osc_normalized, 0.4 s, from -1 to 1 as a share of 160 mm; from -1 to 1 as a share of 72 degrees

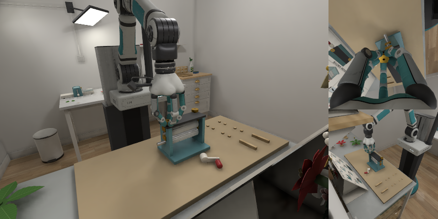R 589 -62 165, 0 0 -100, -20 98 0, 21, tips 0 -16 147, 17 -5 147, 12 16 147, -10 16 147, -16 -4 146. Base. Camera 1000 -302 373, -82 46 -34, 50 86 -6

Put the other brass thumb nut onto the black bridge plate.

[-0.014, -0.001, -0.002, 0.000, 0.001, -0.619, 0.93, 0.000, 0.000, 0.000, 0.000, 0.000, 0.000, 0.000, 0.000, 0.000, 0.000, 0.000, 0.000, 0.000, 0.000, 0.000, 0.000, 0.000, 0.000]
